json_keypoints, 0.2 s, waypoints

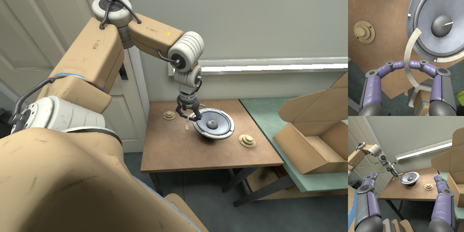R 371 -174 354, 41 91 -7, 84 -41 -36, 126, tips 0 -74 146, 0 74 147. L 389 290 128, 17 4 -99, 31 -95 1, 7, tips 0 13 130, 0 -10 130. Base. Head 47 45. Camera 85 59 524, 48 52 -71, 73 -68 0
{"right": {"points": [321.2, -282.9, 362.7, 309.3, -144.0, 380.2, 432.0, -203.7, 328.2], "thumb": [0.0, -74.4, 146.1], "index": [0.0, 73.6, 146.7]}, "left": {"points": [369.1, 284.9, 246.4, 393.2, 277.0, 128.3, 385.0, 302.3, 127.9], "thumb": [0.0, 13.4, 130.1], "index": [0.0, -9.8, 130.5]}, "base": [0.0, 0.0, 0.000], "head": [0.819, 0.784]}

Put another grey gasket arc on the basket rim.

{"right": {"points": [321.0, -282.8, 362.8, 308.9, -143.9, 380.3, 431.8, -203.6, 328.4]}, "left": {"points": [396.5, 269.2, 239.3, 418.3, 272.0, 120.9, 406.2, 287.9, 120.8], "thumb": [0.0, 8.5, 127.1], "index": [0.0, -1.9, 125.8]}}
